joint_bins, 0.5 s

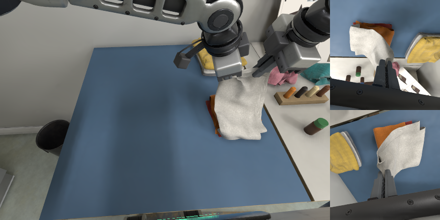R joints 91 74 -86 122 87 -78 -42, 413 -275 261, 26 13 -96, -97 1 -26, 3. L joints 104 -5 -104 87 90 -51 1, 412 -193 260, 23 -43 -88, 97 -2 26, 3. Torso joints 444. Base. Head -5 55. Camera 112 -6 546, 57 -5 -82, -9 -100 0

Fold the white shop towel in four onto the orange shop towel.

113 114 122 103 110 151 120 0 112 121 118 100 120 138 108 6 128 128 128 128 128 128
